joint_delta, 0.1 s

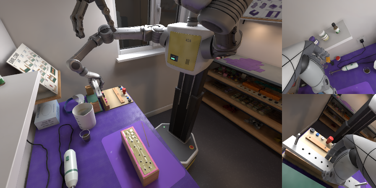R joints 77 62 -106 59 -53 95 18, 574 -415 144, 1 1 -100, -97 26 -1, 29, tips 15 28 134, 25 73 135, 6 73 135, -11 72 132. L joints 111 38 -62 88 78 -98 72, 676 -7 605, 0 0 -100, -100 0 0, 104, tips 9 10 133, 25 -112 135, 6 -113 135, -11 -113 131. Torso joints 880. Base. Camera 893 461 687, -54 -61 -58, -74 67 -1

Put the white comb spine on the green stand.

R493432496354501540438485t501523493i499486496m500492498r500496499 L501501501503501499502500 B500500500
